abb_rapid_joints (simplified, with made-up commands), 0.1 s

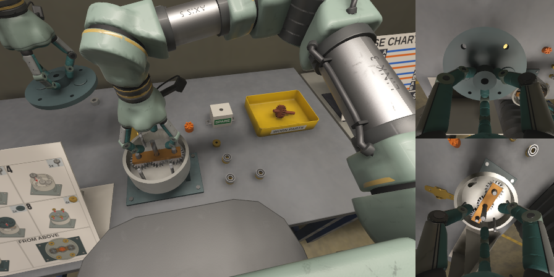R joints 105 6 -94 106 -112 101 69, 406 58 195, 8 0 -100, -100 0 -8, 54, tips 0 -33 147, 32 18 146, -30 17 146. L joints 113 35 -108 71 -107 112 -63, 589 276 260, 0 0 -100, 50 -87 0, 33, tips 0 25 145, 22 -12 146, -21 -12 146. Torso joints 341. Camera 102 -11 568, 60 -12 -79, -18 -98 0
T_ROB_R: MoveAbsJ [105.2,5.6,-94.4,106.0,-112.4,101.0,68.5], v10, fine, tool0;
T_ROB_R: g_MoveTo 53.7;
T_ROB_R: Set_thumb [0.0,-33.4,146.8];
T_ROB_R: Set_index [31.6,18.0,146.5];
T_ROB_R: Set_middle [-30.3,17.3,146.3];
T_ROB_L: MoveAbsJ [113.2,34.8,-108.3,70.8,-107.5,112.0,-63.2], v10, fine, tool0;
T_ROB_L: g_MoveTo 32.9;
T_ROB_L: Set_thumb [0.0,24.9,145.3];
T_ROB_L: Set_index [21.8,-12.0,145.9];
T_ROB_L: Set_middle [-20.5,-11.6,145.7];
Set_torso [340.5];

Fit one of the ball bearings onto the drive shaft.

T_ROB_R: MoveAbsJ [108.1,15.3,-93.7,111.4,-109.5,102.6,63.4], v400, fine, tool0;
T_ROB_R: g_MoveTo 50.4;
T_ROB_R: Set_index [28.5,16.5,146.5];
T_ROB_R: Set_middle [-28.8,16.1,146.3];
T_ROB_L: MoveAbsJ [113.5,34.7,-108.3,70.7,-107.5,112.3,-63.3], v20, fine, tool0;
T_ROB_L: g_MoveTo 18.4;
T_ROB_L: Set_thumb [2.0,-3.1,130.3];
T_ROB_L: Set_index [-12.6,11.1,118.4];
T_ROB_L: Set_middle [8.5,4.2,125.8];
